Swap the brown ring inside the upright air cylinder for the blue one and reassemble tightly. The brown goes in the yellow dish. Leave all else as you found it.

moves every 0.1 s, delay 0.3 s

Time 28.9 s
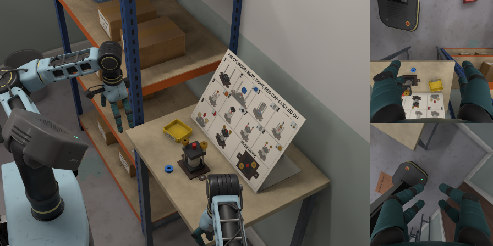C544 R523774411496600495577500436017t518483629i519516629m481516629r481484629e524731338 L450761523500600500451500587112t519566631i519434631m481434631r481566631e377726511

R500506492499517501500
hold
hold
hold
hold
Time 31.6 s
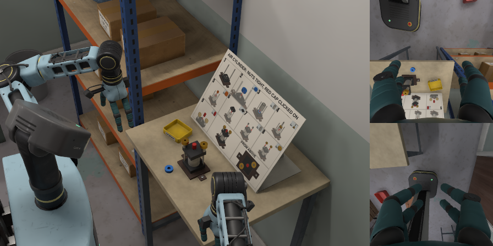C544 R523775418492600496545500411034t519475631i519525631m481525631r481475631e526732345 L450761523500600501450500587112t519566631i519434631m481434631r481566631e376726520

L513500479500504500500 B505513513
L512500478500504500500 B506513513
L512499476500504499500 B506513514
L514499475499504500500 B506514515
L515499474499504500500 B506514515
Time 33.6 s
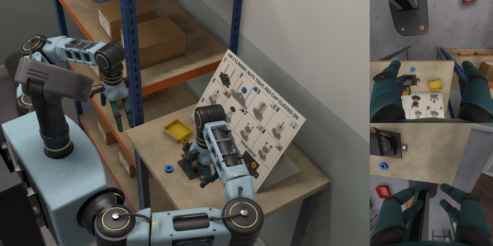C544 R515775475494600494564500423034t519475631i519525631m481525631r481475631e534732404 L450761523499600501450499587112t519566631i519434631m481434631r481566631e389730561

L515499474500504499500 B507515515
L515500474500504500500 B507515515
L514500476500504500500 B506514515
L513500476500504500500e531496497 B506513514
L512499477500504500500 B506512513
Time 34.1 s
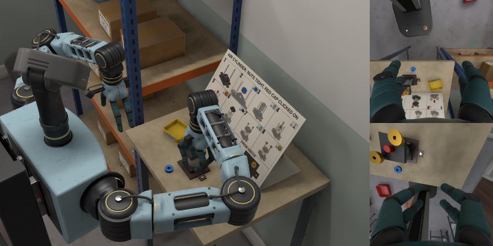C544 R511775489494600494568500427034t519475631i519525631m481525631r481475631e534732420 L450761523500600500450500587112t519566631i519434631m481434631r481566631e394730569

L512499477 B506512512
L512499479499503499500 B505512512
L511500480499503499500 B505511512
L509500482499503499500 B505510511
L509500482500503500500 B504509510
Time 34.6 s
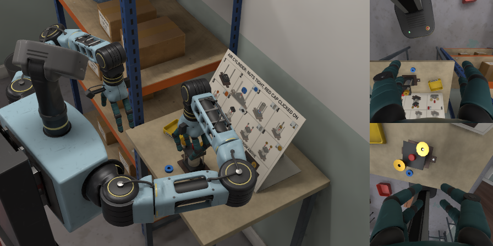C544 R507775501494600493572500430034t519475631i519525631m481525631r481475631e533731432 L450761523499600500450499587112t519566631i519434631m481434631r481566631e399728574

L509499484 B504509509
L508499485500502500500 B504508508
L507499487500502499500 B503507507
L506500489 B503506506
L505500489500502500500 B503505506
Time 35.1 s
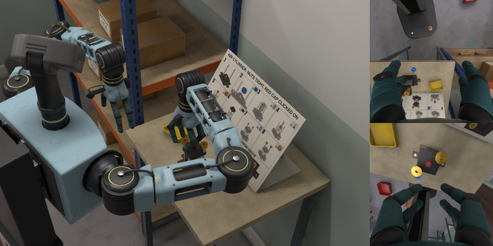C544 R503775509494600493574500433034t519475631i519525631m481525631r481475631e532731442 L450761522499600500451500587112t519566631i519434631m481434631r481566631e402728577

L504500491 B502504505
L504500492 B501504504
L503499494 B501503503
L501499496500501499500
B501501501
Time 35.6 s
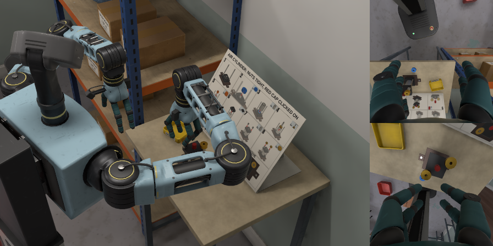C544 R501775514494600493576500435034t519475631i519525631m481525631r481475631e532731447 L451761522499600500451500587112t519566631i519434631m481434631r481566631e404727578

hold
hold
L499500499
hold
hold
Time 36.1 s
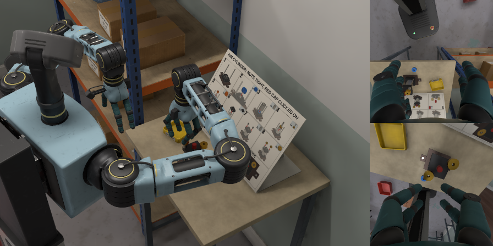C544 R501775515495600493576500435034t519475631i519525631m481525631r481475631e531732448 L451761522500600500451500587112t519566631i519434631m481434631r481566631e404727578

hold
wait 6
R499505502
R499512505
R498522506500499500500
R498528505
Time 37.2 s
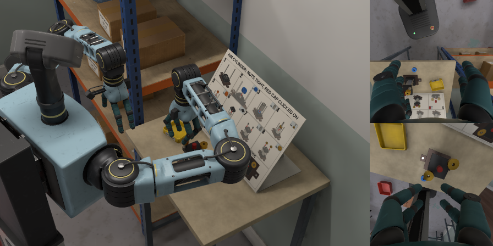C544 R501775515495600493576500435034t519475631i519525631m481525631r481475631e531732448 L451761522500600500451500587112t519566631i519434631m481434631r481566631e404727578

R498526503
R499519501t500506500i500494500m500494500r500506500
R499510499501500500500t500502499i500497499m500497499r500503499
R500505499t500507498i500489497m500489497r500511497
R500502499t500504500i500495500m500495500r500505500
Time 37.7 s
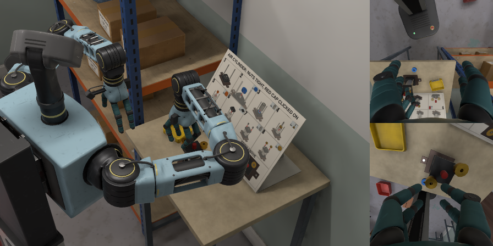C544 R500784517494600493576500436034t519475631i519525631m481525631r481475631e531736450 L451761522500600500451500587112t519566631i519434631m481434631r481566631e404727578

Rt500503501
Rt500497501i500503501m500498501r500502501
Rt500502499i500496499m500497499r500503499
Rt500508497i500486495m500488495r500512495
Rt500516494i500476490m500479490r500521490
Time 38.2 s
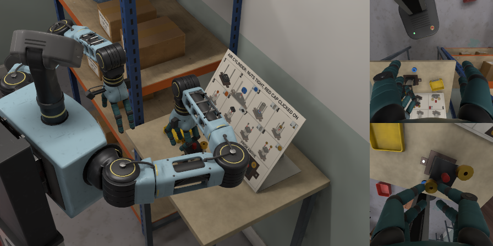C544 R501786517494600494576500436023t519480631i519519631m481517631r481483631e531737449 L451761522500600500451500587112t519566631i519434631m481434631r481566631e404727578

Rt500515495i500476490m500480491r500520491
Rt500515495m500487494r500513494
R498499500
hold
R498499500
